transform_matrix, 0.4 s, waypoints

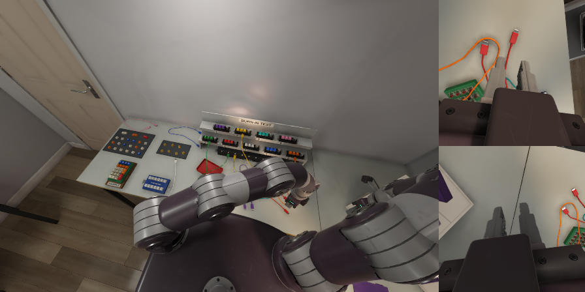R 296 -486 210, -2 -1 -100, -35 94 0, 23. L 320 -268 107, -3 -5 -100, -85 52 0, 21. Base. Camera 13 12 905, 57 13 -81, 22 -97 0
right matrix: -0.938 -0.346 -0.018 0.296 -0.346 0.938 -0.007 -0.486 0.019 0.000 -1.000 0.210; gripper: 0.023
left matrix: -0.518 -0.854 -0.032 0.320 -0.853 0.519 -0.052 -0.268 0.061 0.001 -0.998 0.107; gripper: 0.021
base: 0.000 0.000 0.000

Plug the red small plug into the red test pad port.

right matrix: -0.977 -0.212 -0.019 0.288 -0.212 0.977 -0.001 -0.496 0.019 0.003 -1.000 0.209; gripper: 0.024
left matrix: -0.647 -0.762 -0.040 0.312 -0.760 0.648 -0.053 -0.278 0.067 -0.004 -0.998 0.087
